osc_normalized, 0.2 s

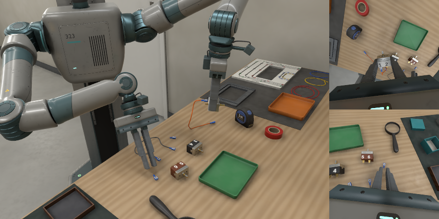R 602 142 35, 52 13 -84, 25 -97 0, 13. L 513 384 163, -3 -6 -100, 91 -41 0, 44. Camera 1242 54 608, -84 19 -51, 25 97 -4

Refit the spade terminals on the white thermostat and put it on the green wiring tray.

[0.079, 0.024, -0.033, -0.001, 0.001, 0.013, 0.80, 0.000, 0.000, 0.000, 0.000, 0.000, 0.000, 0.47]
